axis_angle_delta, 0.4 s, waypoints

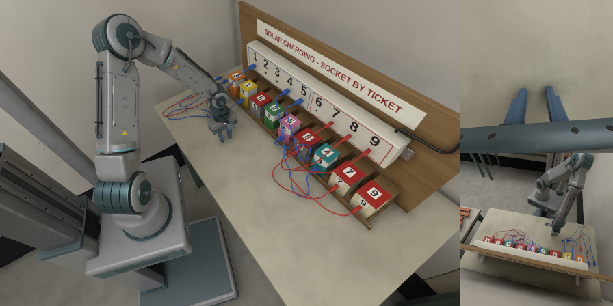R 384 289 14, 1 -3 -100, -96 -28 0, 27. Base. Camera 314 -368 784, 7 60 -80, 96 -25 -10

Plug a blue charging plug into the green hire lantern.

position: -0.3 1.9 3.9; rotation: -0.12 -0.03 0.99 2.5; gripper: 3.1
base: 0.0 0.0 0.0
